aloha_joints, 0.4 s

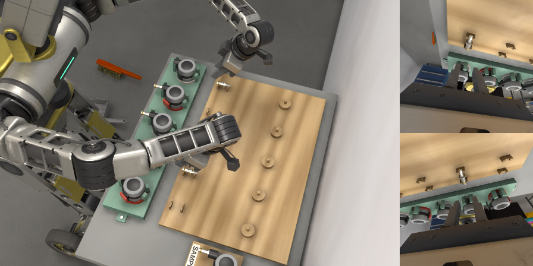R joints 108 11 -117 63 -42 100 -135, 443 -73 96, -50 0 -86, 0 -100 0, 29. L joints 103 35 -106 72 121 -110 38, 441 229 96, -50 0 -86, 0 -100 0, 29. Torso joints 349. Base. Camera 676 -626 1174, -17 50 -85, 95 32 0
[1.797, 0.616, -1.846, 1.261, 2.105, -1.919, 0.657, 0.26, 1.879, 0.194, -2.035, 1.098, -0.737, 1.749, -2.358, 0.26, 0.349, 0.000, 0.000, 0.000]

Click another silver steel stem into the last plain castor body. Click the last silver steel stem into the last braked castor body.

[1.764, 0.590, -1.858, 1.191, 2.073, -1.903, 0.601, 0.26, 1.839, 0.164, -2.046, 1.024, -0.760, 1.751, -2.400, 0.26, 0.349, 0.000, 0.000, 0.000]
